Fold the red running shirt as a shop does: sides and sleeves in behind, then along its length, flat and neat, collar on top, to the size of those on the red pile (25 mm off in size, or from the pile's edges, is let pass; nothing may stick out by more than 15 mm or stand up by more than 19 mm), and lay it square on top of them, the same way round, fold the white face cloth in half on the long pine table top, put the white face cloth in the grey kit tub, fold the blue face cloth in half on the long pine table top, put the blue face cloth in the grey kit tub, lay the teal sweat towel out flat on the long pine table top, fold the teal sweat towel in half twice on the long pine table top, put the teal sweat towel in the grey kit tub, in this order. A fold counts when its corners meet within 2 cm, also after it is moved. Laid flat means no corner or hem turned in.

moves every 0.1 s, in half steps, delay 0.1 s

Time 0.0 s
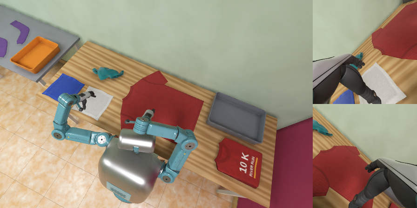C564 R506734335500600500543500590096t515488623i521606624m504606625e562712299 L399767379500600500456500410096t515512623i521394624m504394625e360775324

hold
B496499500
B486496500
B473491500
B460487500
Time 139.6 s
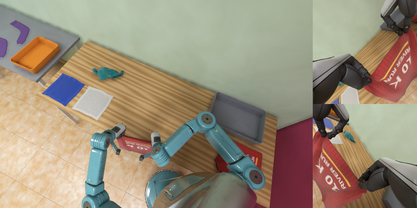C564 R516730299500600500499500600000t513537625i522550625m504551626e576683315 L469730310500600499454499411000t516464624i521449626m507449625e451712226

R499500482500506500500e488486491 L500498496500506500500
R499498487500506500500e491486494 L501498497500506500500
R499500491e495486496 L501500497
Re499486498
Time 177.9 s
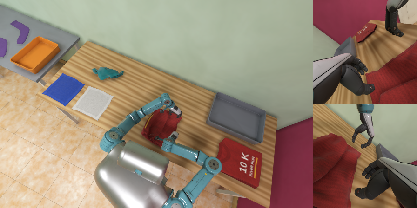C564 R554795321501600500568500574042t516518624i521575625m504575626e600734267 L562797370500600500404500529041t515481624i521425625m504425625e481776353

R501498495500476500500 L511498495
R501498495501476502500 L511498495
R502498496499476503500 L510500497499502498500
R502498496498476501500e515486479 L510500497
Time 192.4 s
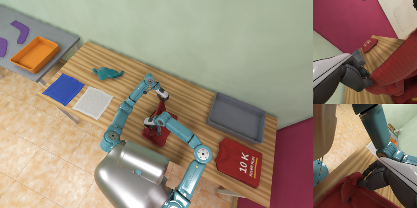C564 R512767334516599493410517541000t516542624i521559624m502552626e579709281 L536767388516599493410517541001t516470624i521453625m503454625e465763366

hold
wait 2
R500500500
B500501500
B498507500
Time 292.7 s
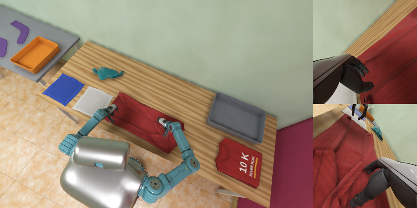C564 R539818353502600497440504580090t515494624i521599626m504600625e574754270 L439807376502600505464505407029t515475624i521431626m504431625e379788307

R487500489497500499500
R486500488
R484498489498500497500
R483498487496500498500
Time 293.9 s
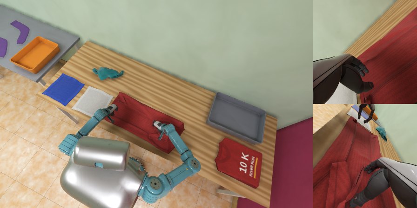C564 R529817345505600493440509580090t515494624i521599626m504600625e575754268 L439806376502600505464505407029t515475624i521431626m504431625e379788307

R481500484
R481500484
R481500484
R480500482
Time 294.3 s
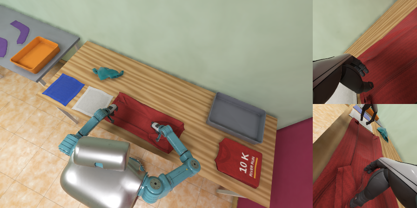C564 R525817342506600493440510580090t515494624i521599626m504600625e575755267 L439806376502600505464505407029t515475624i521431626m504431625e379788307

R480500482
R481500484
R483496487501500502500
R486492488502500503500
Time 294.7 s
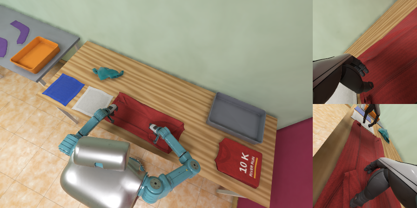C564 R521817338506600493440509580090t515494624i521599626m504600625e575756266 L439806376502600505464505407029t515475624i521431626m504431625e379788307

R489482490504500502500
R490474492504500502500
R491470494502500503500
R494472494502500503500
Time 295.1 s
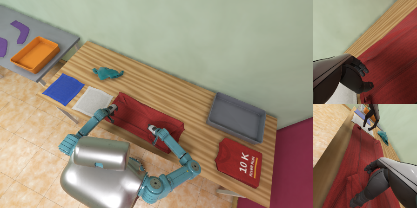C564 R518814336504600495440507580090t515494624i521599626m504600625e576756264 L439806376502600505464505407029t515475624i521431626m504431625e379788307

R497480495
R499490498
hold
R498498501
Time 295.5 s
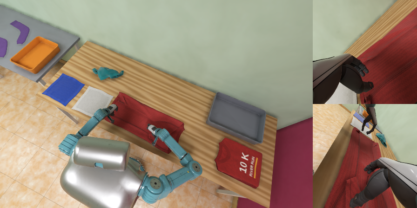C564 R518810335503600496440505580090t515494624i521599626m504600625e577754263 L439806376502600505464505407029t515475624i521431626m504431625e379788307

hold
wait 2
R502500499t500505500i500496499m500494500
R503500498502502499500t500511500i500490499m500488500
R507500496503506501500t500511500i500490500m500488500 L502500499
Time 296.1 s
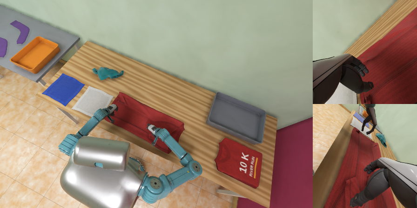C564 R518809335503600496440505580084t515497625i521596626m504596625e577754263 L439806376502600505464505407029t515475624i521431626m504431625e379788307

R511500495501508502500t500510500i500489500m500488500 L502500496
R515500493500510500500t500510500i500488500m500488500 L502500496
R516500492502512499500t500510500i500489500m500488500 L502500496
R520500490502516499500t500510500i500488500m500488500 L502500496
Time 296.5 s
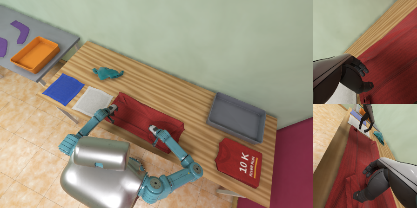C564 R520809334503600497445504583059t515509625i521583625m504582625e578754261 L439806376502600505464505407029t515475624i521431626m504431625e379788307

R524500490503518501500t500509500i500489500m500490500 L503500493498500501500
R528500488503520501500t500510500i500495500m500495500 L505502492
R529500487503524501500t500499500m500499500 L506502494
R531500486502526499500t501507498i500493498m500496499e510494470 L505502492497500499500
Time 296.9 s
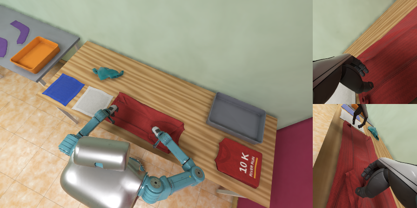C564 R525809332502600499458502591033t515522625i521570625m504569625e580754255 L440807375501600504464504407029t515475624i521431626m504431625e380789307

R533502485502528499500t500503500i500497500m500499500 L505502492
R531500486503528501500t500506499i500498500m500499500 L503502493498502501500
R531500486503528501500t501513497i500493499m500496499 L503504493
R528500485503528501500t500501500i500499500m500499500 L503504493
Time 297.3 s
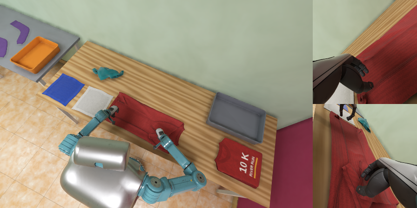C564 R531809329502600500474501597027t515525624i521567625m504568625e581754249 L441807373501600503464503407029t515475624i521431626m504431625e380789306

R525502487503528501500i500503500m500501500 L505504492498500501500
R526500489502528499500i500505501 L503504493
R524500490502528499500 L504504495498502501500
R522500489503528501500 L504504495
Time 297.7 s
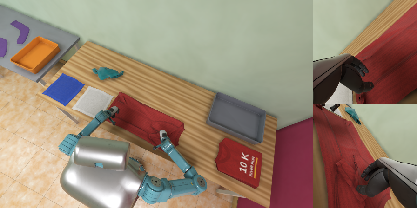C564 R537809327502600501495499600025t515527624i521567625m504567625e582754243 L441808372500600502464502407029t515475624i521431626m504431625e381789306

R520500490503528501500 L504506495
R520500490503528498500 L502506496
R516500492503528498500 L502506496497500499500
R515502493503528501500 L502506496
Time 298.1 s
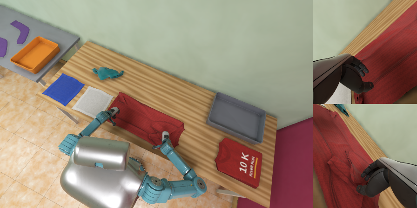C564 R542809324502600503518496598026t515526624i521568625m504568625e581755240 L442809371500600502463502407029t515475624i521431626m504431625e381789305

R513500494503528501500 L501506497498502501500
R510500494503528501500 L501506497
R507500496502528499500e494512509 L501508497498500501500
R505500497502528499500 L502508499498500501500
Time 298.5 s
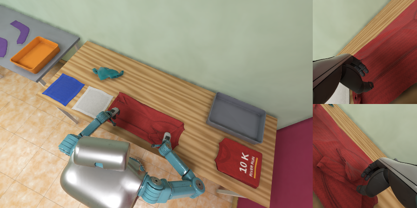C564 R544809323502600505535495593026t515526624i521568625m504568625e579758239 L443810370500600500462500408029t515475624i521431626m504431625e381790305

R506500499502528499500 L502508499
R503502498503522501500 L500506500
R502504499502516499500 L500508500
R500508500 L500512500
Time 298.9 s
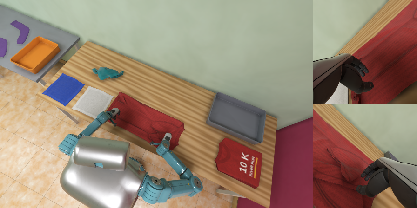C564 R545809323504600506552493585026t515526624i521568625m504568625e577761242 L443812370499600499462499408029t515475624i521431626m504431625e381790305

R500514500 L500516500
R500518500 L500516500
R500520500 L500516500
R500520500 L500516500
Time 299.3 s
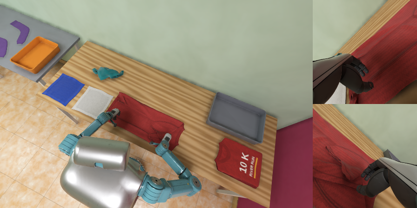C564 R545812323504600506555493583026t515526624i521568625m504568625e576763242 L443815370499600499462499408029t515475624i521431626m504431625e381790303

R500520500 L500514500
R500518500 L500512500
R500514500 L500510500
R498510501 L500510500
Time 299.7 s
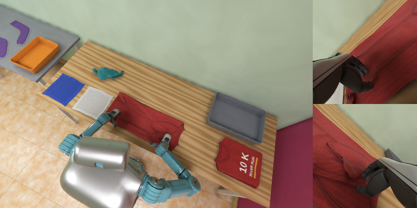C564 R545816323504600506555493583026t515526624i521568625m504568625e575764241 L443818370499600499462499408029t515475624i521431626m504431625e381790302

R498508501 L500508500
R500506500
L500502500
hold
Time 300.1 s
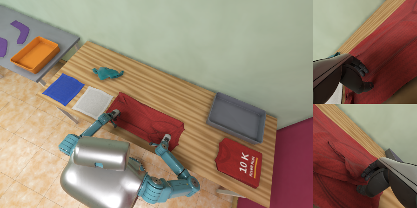C564 R545818323504600506555493583026t515526624i521568625m504568625e575765241 L443819370499600500462499408029t515475624i521431626m504431625e380790302

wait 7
R500504500t500502500i500498500m500499500 L499500498t500497500i500503500m500503500
Rt500505500i500495500m500496500 L497500495t500494500i500506500m500505500
R501504502i500495500 L496500493i500506500m500505500
R503502505t500504500i500495500m500496500 L496500493t500495500i500506500m500505500
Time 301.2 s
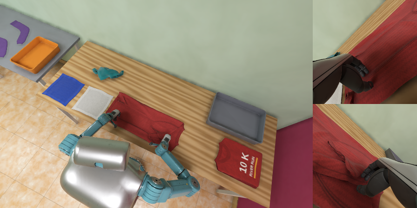C564 R545818323504600506555493583025t515527624i521567625m504567625e575765241 L443819370500600500462499408026t515474624i521433626m504433625e380790301

R504502507t500503500i500495500m500496500 L499500494t500496500i500506500m500505500
R504500507t500503500i500495500m500496500 L499500494t500496500i500506500m500505500
R504500507t500504500i500494500m500496500 L498500492t500496500i500506500m500506500
R505500509t500504500i500494500m500496500 L496500493t500496500i500507500m500506500
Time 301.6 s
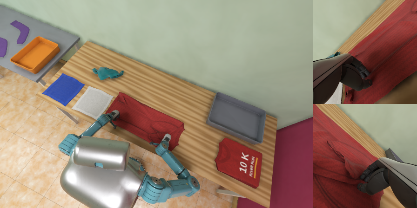C564 R546819324504600506555493583012t515533624i521559626m504561625e575765242 L442819368500600500462499408011t515467624i521442626m504440626e379790300

R505500509t500504500i500494500m500496500 L497500495t500495500i500507500m500506500
R504500507t500504500i500494499m500496500 L497500495t500495500i500508499m500506500
Rt500504500i500494499m500496500 Lt500495500i500507498m500506500
Rt500505500i500494499m500496500 Lt500495500m500506500
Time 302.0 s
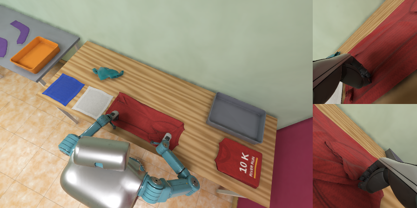C564 R547819325504600506555493583003t515537624i521553626m504556625e574765242 L441819367500600500462499408000t515462625i521449626m504447626e379790299

Rt500506500m500495500 Lt500493499
Rt500507499m500495500 Lt500493499
Rt500503499i499497499m500495500 Lt501493499m501502499
Rt500506498m500499499 Lt501493498i499505498m501503498
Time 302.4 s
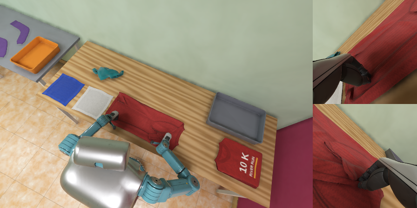C564 R547819326504600506555493583000t515537626i522551626m504552626e574765243 L441819367500600500462499408000t514460625i522451625m503452626e378790299

Rt501517494i499490496m500496497 Lt502482493i498512495m501507496
Rt503528489i498483492m501493495 Lt504473487i497519491m501510495
Rt504534485i497479490m501490495 Lt504471485i496521489m501510494
Li496520490
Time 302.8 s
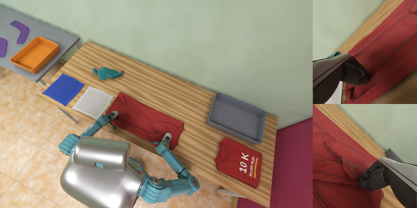C564 R547819325504600506555493583000t515538625i522550626m504550625e574765243 L441819367499600500462499408000t514455624i522451625m504455625e378790299

Lt505474487
R500498500
R500494500
R502488499500498500500 L500498500
R501482497 L500494500
R501474497498498501500 L501492502
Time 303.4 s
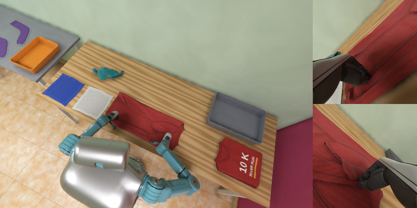C564 R547818325504600506555493583000t516538625i522550626m504550625e575765242 L441819367499600499462499408000t514454623i522452625m504455625e378790299

R498468497498496501500e514482503 L501490502
R497466495498496501500 L501490502
R496464493498496501500 L501490502
R495464491500494500500 L500490500
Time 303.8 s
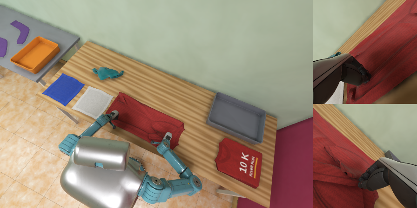C564 R547811325504600505553494585000t516538625i522550626m504550625e577762243 L441817367500600500462499408000t514454623i522452625m504455625e379790300

R495464491500494500500 L500490500m501508495
R494464490502494499500 L501490502
R493462488503494498500 L501492502
R491462485503494498500 L501492502t500502501i499498501m498495501
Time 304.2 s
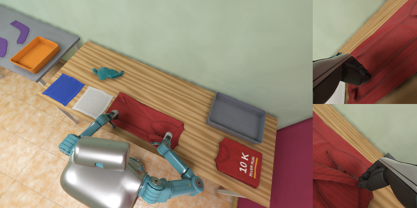C564 R546804323503600506549493587000t516538625i522550626m504550625e579759242 L442815367500600500462499408000t515455624i522452625m506455625e379790301

R491462485503494498500 L501490502
R491466485503494498500 L501490502
R492472486502494499500 L500494500502500499500t500499499i499502499m499497500
R494480490 L500496500t500498498m499498500
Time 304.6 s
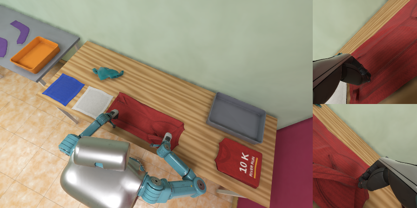C564 R544797320505600508546491588000t516538625i522550626m504550625e581756240 L442813367500600500462499408000t515457625i522449626m505452625e380790302

R496486493500498500500 Lt500499499i500501499
L500498500t501499499
R500498500
hold
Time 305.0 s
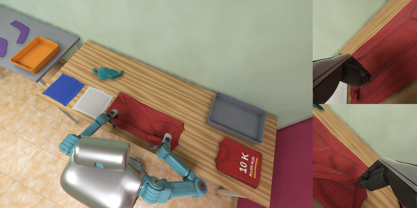C564 R543793318505599509543490590000t516538625i522550626m504550625e582754239 L442813367500600500462500408000t513458624i521451625m504450625e379790302

Lt501497499
hold
Li501498500m500501500
hold
hold
Lt501498499m501501500
hold
hold
Lt501497499m500501499
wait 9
Li501497501
hold
hold
Li500498500
hold
hold
hold
hold
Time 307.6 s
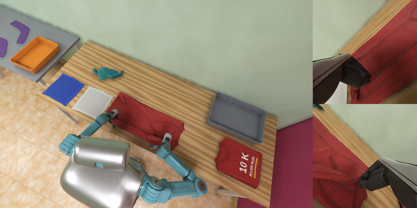C564 R543793318505599509543490590000t516538625i522550626m504550625e582755240 L442813367500600500462500408000t513459623i522452625m504450625e379790302

hold
Lt500498499
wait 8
R501498502502498499500
R500496504 L501498502
R502492508502498499500
R506490513501496502500 L501496502500502500500
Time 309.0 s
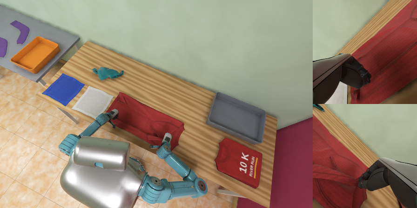C564 R543792319505599510543489590000t516538625i522550626m504550625e582754239 L442812367500600500462500408000t513459623i522452625m504450625e379790302

R509490518501494502500 L502496503502502499500
R509490523502492499500 L502494503
R509490527503490498500e506486510 L503494505502500499500
R513490532503490498500 L502494508502502499500
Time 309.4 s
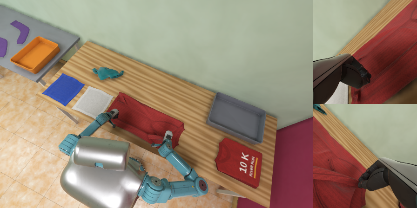C564 R544790322504599511539489591000t516538625i522550626m504550625e582753240 L442812368500600501461501408000t513459623i522452625m504450625e379790302

R514494534502490499500 L503496510502502499500
R515498536503490501500 L503498510
R513502537503490501500 L505500509502500499500
R514506538503490498500t503533485 L506500510503502498500
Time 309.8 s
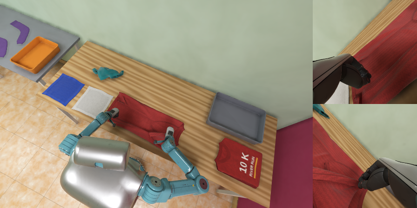C564 R547789330504599513531486594000t516538625i522550626m504549625e583751243 L443811370501600502460502408000t513459623i522452625m504450625e380790304

R513514541503490498500 L507500515
R516522542504490500500 L507502515
R516530542503490501500 L508504516
R514534538502490499500 L508504516502502499500
